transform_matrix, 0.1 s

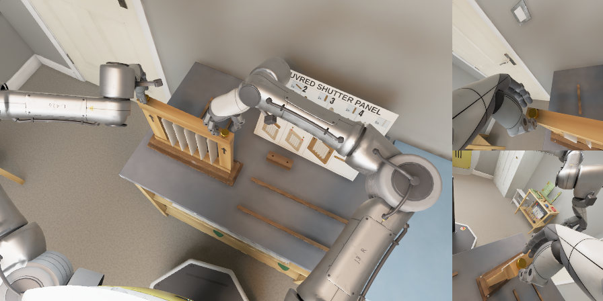R 582 -8 337, 2 0 -100, -32 95 0, 33, tips 15 26 134, 25 75 135, 7 75 135, -11 43 71. L 639 265 336, 0 -1 -100, -88 -48 1, 32, tips 15 -27 134, 25 -75 135, 7 -75 135, -11 -43 71. Base. Camera 184 -133 1100, 40 12 -91, 26 -97 -2
right matrix: -0.948 -0.319 0.016 0.582 -0.319 0.948 0.002 -0.008 -0.016 -0.003 -1.000 0.337; gripper: 0.033; thumb: 0.015 0.026 0.134; index: 0.025 0.075 0.135; middle: 0.007 0.075 0.135; ring: -0.011 0.043 0.071
left matrix: 0.477 -0.879 0.000 0.639 -0.879 -0.477 -0.013 0.265 0.012 0.006 -1.000 0.336; gripper: 0.032; thumb: 0.015 -0.027 0.134; index: 0.025 -0.075 0.135; middle: 0.007 -0.075 0.135; ring: -0.011 -0.043 0.071
base: 0.000 0.000 0.000

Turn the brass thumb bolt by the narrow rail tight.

right matrix: -0.841 -0.541 -0.001 0.584 -0.541 0.841 0.004 -0.007 -0.001 0.004 -1.000 0.330; thumb: 0.014 0.026 0.134; middle: 0.007 0.076 0.135; ring: -0.011 0.044 0.070
left matrix: 0.677 -0.736 0.001 0.639 -0.736 -0.677 0.001 0.265 0.000 -0.002 -1.000 0.329; middle: 0.007 -0.076 0.135; ring: -0.011 -0.044 0.070
